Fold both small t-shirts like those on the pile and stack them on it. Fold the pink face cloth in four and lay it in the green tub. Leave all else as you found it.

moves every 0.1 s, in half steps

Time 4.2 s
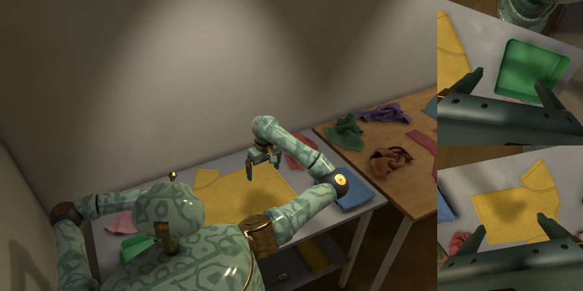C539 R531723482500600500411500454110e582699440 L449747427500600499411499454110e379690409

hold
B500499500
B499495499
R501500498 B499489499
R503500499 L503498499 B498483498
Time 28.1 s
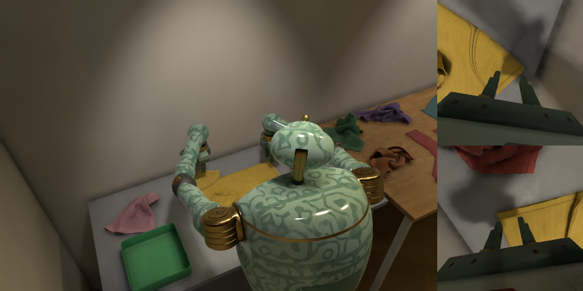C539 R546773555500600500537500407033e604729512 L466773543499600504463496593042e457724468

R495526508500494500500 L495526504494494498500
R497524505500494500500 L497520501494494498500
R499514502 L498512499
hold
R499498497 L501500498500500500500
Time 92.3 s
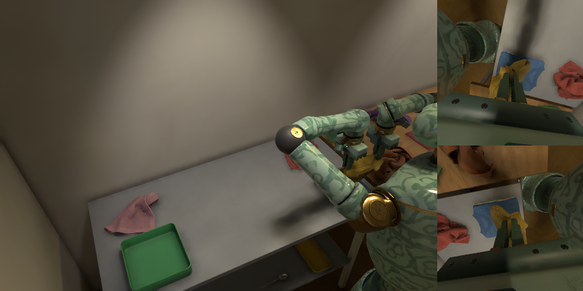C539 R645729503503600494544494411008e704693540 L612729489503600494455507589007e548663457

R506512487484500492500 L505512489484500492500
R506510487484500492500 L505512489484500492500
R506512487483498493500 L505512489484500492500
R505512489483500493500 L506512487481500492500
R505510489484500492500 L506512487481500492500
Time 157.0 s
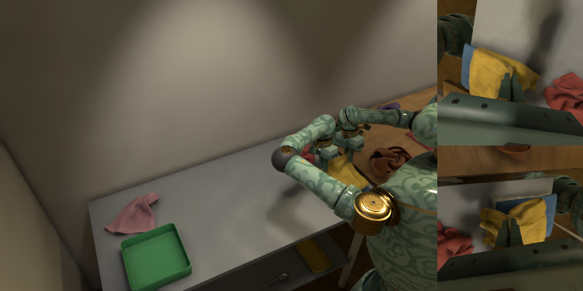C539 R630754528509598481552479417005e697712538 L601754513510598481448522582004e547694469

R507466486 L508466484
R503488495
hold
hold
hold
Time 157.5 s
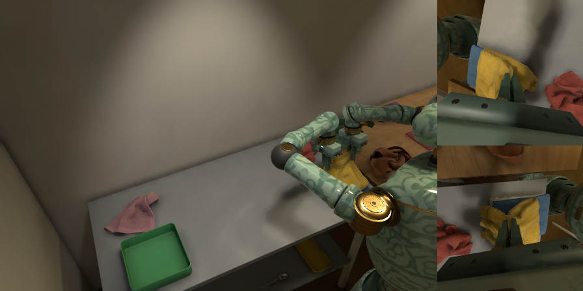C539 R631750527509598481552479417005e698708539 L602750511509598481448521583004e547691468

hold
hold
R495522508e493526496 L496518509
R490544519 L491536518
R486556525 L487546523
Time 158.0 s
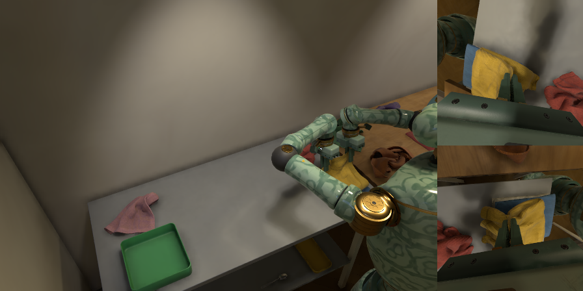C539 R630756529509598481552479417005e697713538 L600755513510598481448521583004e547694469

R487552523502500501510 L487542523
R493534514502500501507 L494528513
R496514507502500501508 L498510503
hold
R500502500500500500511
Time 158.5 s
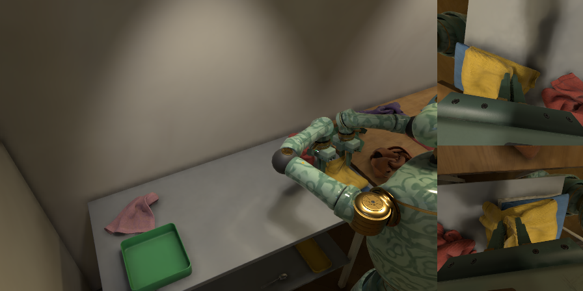C539 R628762532509598482552480417034e695718537 L599760516510598481448521583004e548698470

R499502502
R499502502
R500500500
hold
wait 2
R500498500500500500493
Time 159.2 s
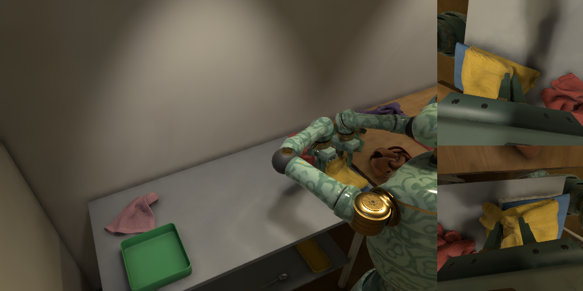C539 R628763532509598481552479417035e695719536 L599760516509598481448521583004e548698470

hold
R498500499
hold
R499500497500500500493
R500498500
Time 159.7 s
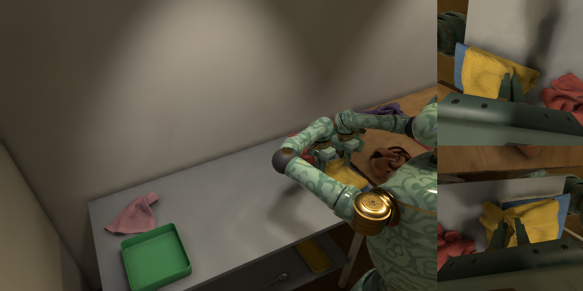C539 R628763532509598481552479417021e694719536 L599760516509598481448521583004e548698470

hold
hold
R501500498500500500493
R499500497
R498500499500500500495
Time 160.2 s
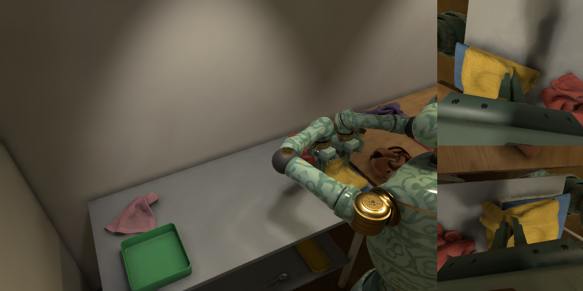C539 R628763532509598481552479417007e694719536 L599760516509598481448521583004e548698470

hold
R500498500502500501497
R500498500
R500500500500500500505
hold
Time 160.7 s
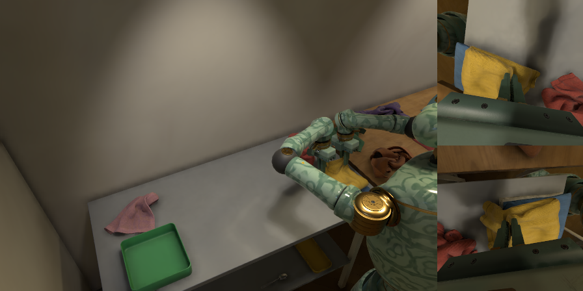C539 R627763533509598481552479417008e694719536 L599760516509598481448521583004e548698470

R499500497500500500497
R501498498
R500498500
hold
hold
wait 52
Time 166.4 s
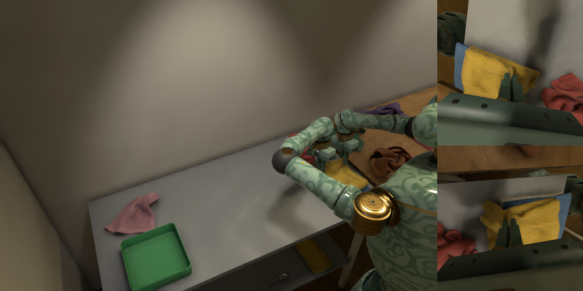C539 R627763533509598481552480417004e694719536 L599760516509598481448521583004e548698470

R503482492 L504486493
R507466486 L508474488
R512456482 L507466486
R512458482 L507468486
R509458482 L509468487
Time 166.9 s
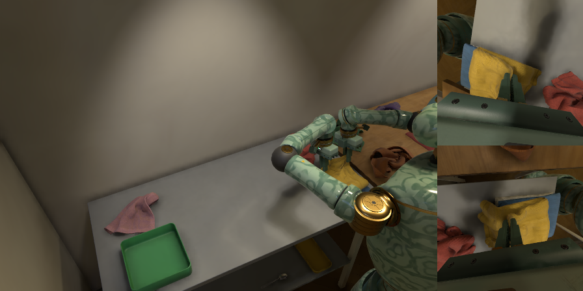C539 R629756530509598482552480417004e696713538 L600754513509598481448521583004e547694469

R508460484 L509470487
R507474490 L504480491
R503490495
hold
hold
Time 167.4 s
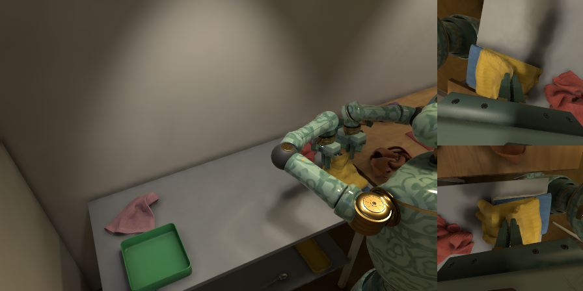C539 R630750528509598481552480417004e697708539 L601750512509598481448521583004e547691468

L501498498
hold
hold
R509480482503500502500e511494502 L509480482504500501500
R520460465507500504500 L519460464508500503500
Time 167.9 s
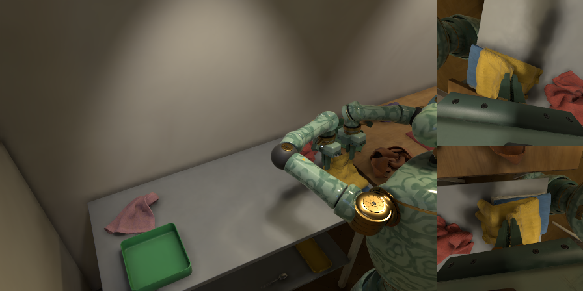C539 R631749526508598482552480417004e697708539 L602749511509598482448520583004e546690468

R526448457509500504500 L524448456509500504500
R525450454509500504500 L525450454507500504500
R526452450508500503500 L525454452507500504500
R531452446509500504500 L529452445508500505500
R532450440509500504500e514454500 L532450440511500505500
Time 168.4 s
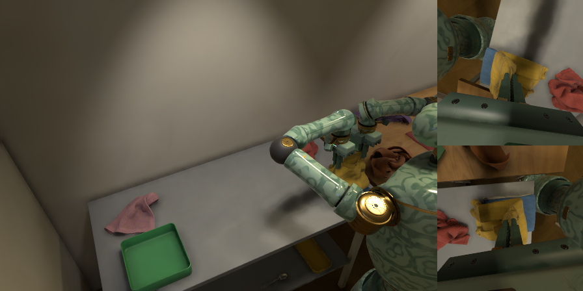C539 R637736514504599491553490416004e703697540 L608737498505599490447511584004e545679463

R532452440511500505500e513454499 L534450441511500505500
R530456443511500505500e509450497 L530456443511500505500
R529460445511500505500e506448494 L529460445511500505500
R529462445511500505500e503448492 L531462446513502506500
R528464447513500506500e499448490 L530464448512500508500
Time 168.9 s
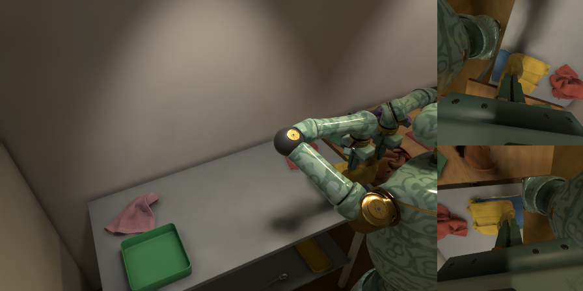C539 R645725500499600502553502415004e704684539 L616725484500600502447498585004e548665458

R523472458511500505500 L524474456508500505500
R517482470507500504500 L518482469508500503500
R512488474505500503500 L514488475506500502500
R514488475506500502500 L514488475507500504500
R514486475508500503500 L515486474507500504500
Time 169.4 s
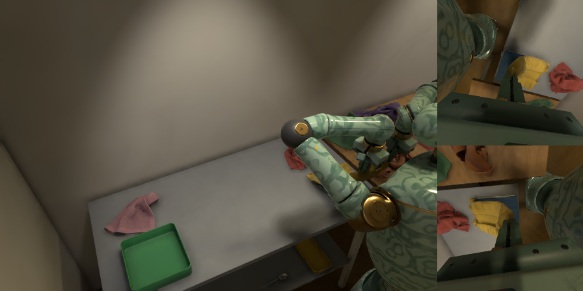C539 R650721491495599510553511416004e703674536 L620721475496599509447490584004e552656456

R514488475505500503500 L514486475507500504500
R508492484503500502500 L507492486
hold
hold
hold
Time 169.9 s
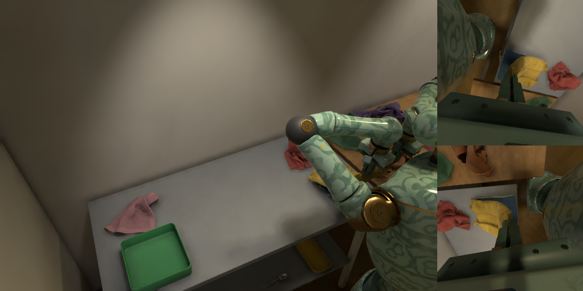C539 R651719488494599513552514416004e703670535 L622719472494599512447487584004e555652455

hold
hold
hold
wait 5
B497500500
B487500500
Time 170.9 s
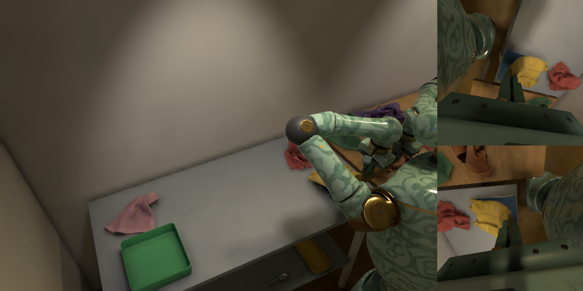C539 R651719488494599512552514416004e703670534 L622719472494599512447487584004e555652454

B474500500
B468500500
B474500500
L500500500
hold
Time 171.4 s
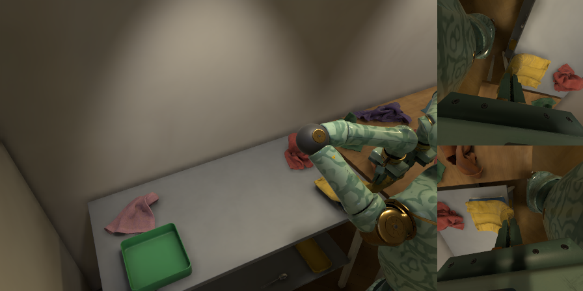C539 R657719476493599513552514416004e708670524 L627719460494599513447486584004e560652444

hold
hold
hold
hold
hold
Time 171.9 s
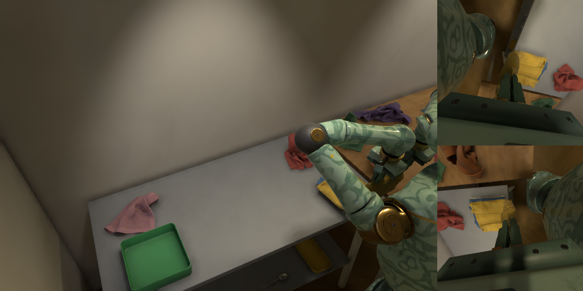C539 R656719477494599512552514416004e708670524 L627719461494599512447487584004e559652444

hold
hold
hold
hold
hold
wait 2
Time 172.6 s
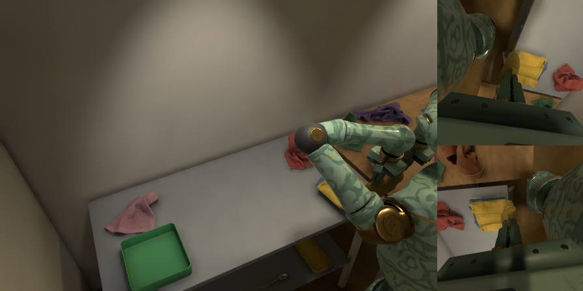C539 R656719477494599512552514416004e708670524 L627719461494599512447487584004e559652444

hold
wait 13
R497508512498500499500 L497510512498500499500
R494518524495500497500 L494518524495500497500
R494524532492500497500 L492524533493500496500
R494524532494500498500 L494522532493500496500
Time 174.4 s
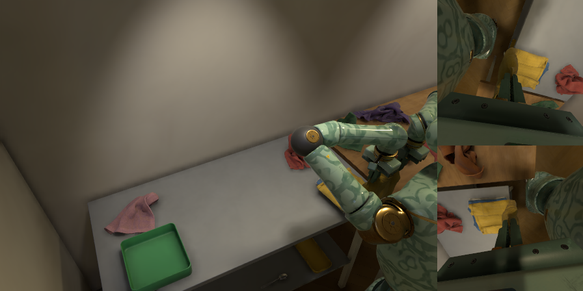C539 R655723483495600508553510416004e710676526 L626723467496600508447491584004e558657447

R494520524494500498500 L494520524495500497500
R492520519493500496500 L492518519495500497500
R491520518493500496500 L491520518494500498500
R491518518492500497500 L492520519492500497500
R493518517494500498500 L493520517493500496500
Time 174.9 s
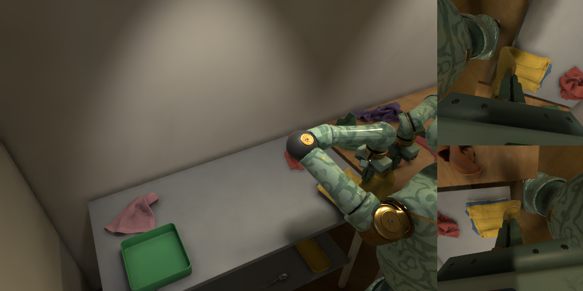C539 R653728488498600502553502415004e712684528 L624728472499600502447498585004e555664450

R495518516495500497500 L493518517495500497500
R495510508
L498502503
R501500498 L501498498500500500500
hold
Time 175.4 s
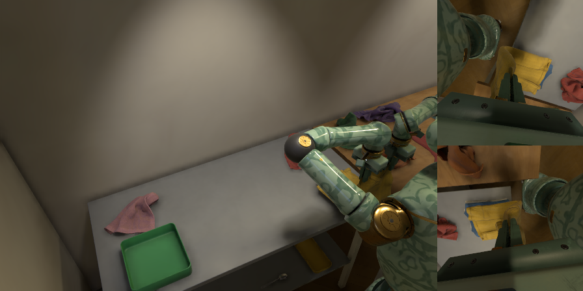C539 R652730490500600500553500415004e712687529 L623730474500600500447500585004e554667451

hold
hold
hold
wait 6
R481498533492500497500e496522502 L478500533493500496500
R458502568486500493500 L458504568486500493500
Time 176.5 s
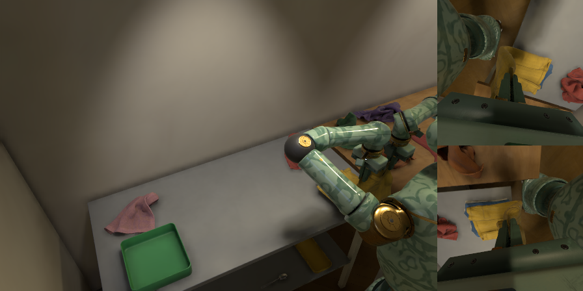C539 R651730492500600499553499415004e712688529 L622730476501600498447502585004e553669451

R446518589479500491500 L446518589479500491500
R448534590479500491500 L448534590479500491500
R454546585479500491500 L452546584481500490500
R457556577481500490500 L455558576481500490500
R459566569481500490500e451554491 L459568569481500490500
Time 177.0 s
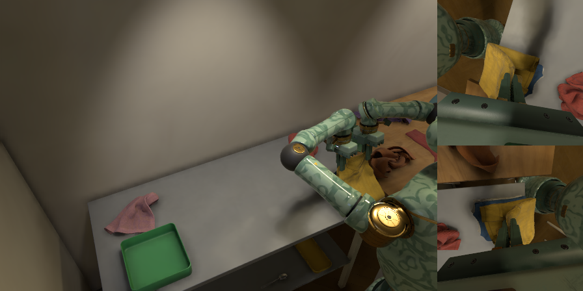C539 R638739514510597479552477417004e704699529 L609739498511597479448524582004e553682457

R465574561481500490500e447558487 L465574561479500491500
R472580551479500491500 L472578551479500491500
R475580541479500491500 L477580542481500490500
R482574531484500492500 L483576530484500492500
R486568522488500492500 L487570520487500494500
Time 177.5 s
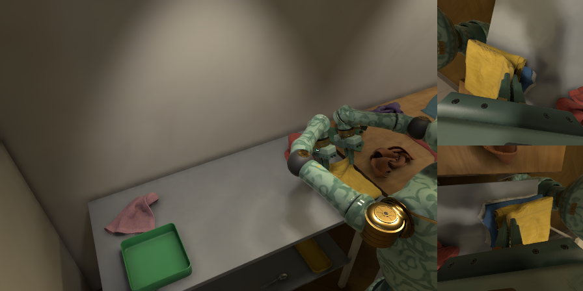C539 R631759527518590461549457424004e690712524 L602759511519590462451543576004e562699466

R491556513493500496500 L492556512492500497500
R495544508497500498500 L497542508495500497500
R498524503 L499522504498500499500
L500508500
R501500498502500501490
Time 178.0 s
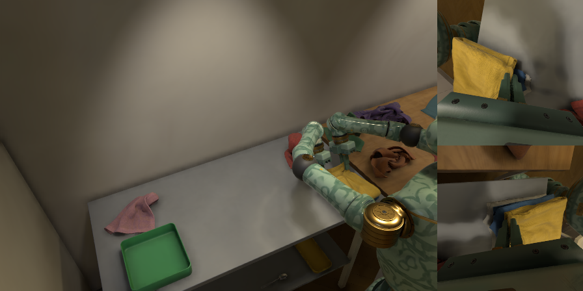C539 R630768529521588458548453426004e684717521 L600768513521588458452547574004e566705469

hold
R500500500
hold
hold
hold
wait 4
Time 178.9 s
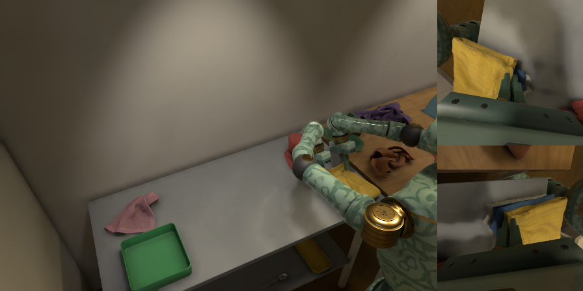C539 R630768529520588458548453425004e684717521 L600768513521588458452547574004e566705468

R498500503 L499500504
R496502509502500501510 L498502511502500501510
R496502509508500505504 L496502509508500503505
R497502508516500508509 L496502507514500507500
R497500505521500509500 L497498505519500510500
